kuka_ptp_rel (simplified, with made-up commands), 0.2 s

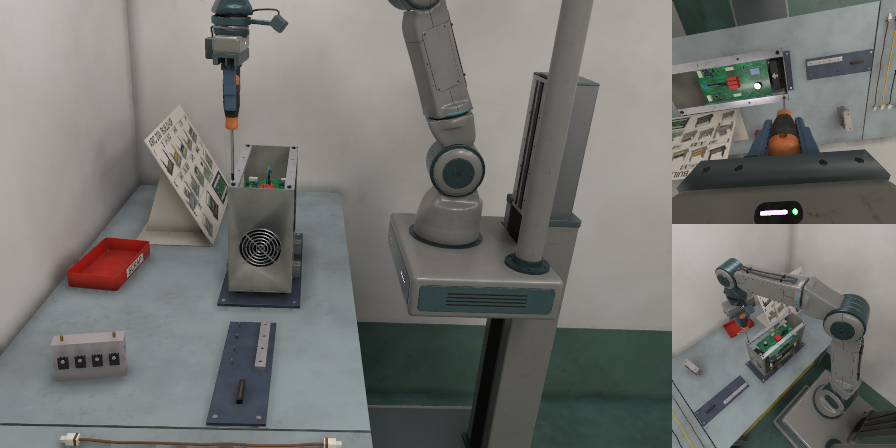R joints 5 14 23 83 -5 84 -159, 522 109 412, 0 0 -100, 6 100 0, 31. Torso joints 506. Base. Camera 388 1250 639, -6 -92 -38, -100 4 6

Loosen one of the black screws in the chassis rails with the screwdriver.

PTP_REL {A1 -1.94, A2 -0.28, A3 -2.54, A4 0.06, A5 0.76, A6 -0.05, A7 19.44}
GRIP(21.8)
